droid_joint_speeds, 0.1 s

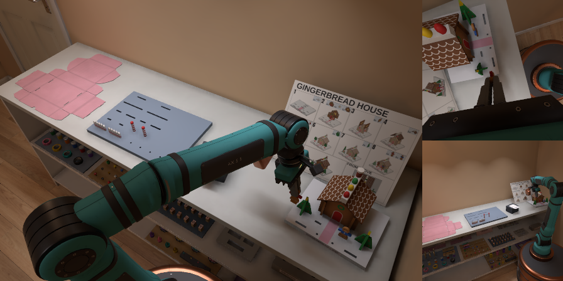R joints 41 -15 115 -14 76 -105, 368 -338 158, -10 -23 -97, -92 40 0, 5. Camera -227 -277 959, 66 21 -72, 25 -97 -5

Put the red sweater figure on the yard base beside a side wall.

[0.24, 0.25, 0.02, -0.01, -0.31, -0.16, 1.00]
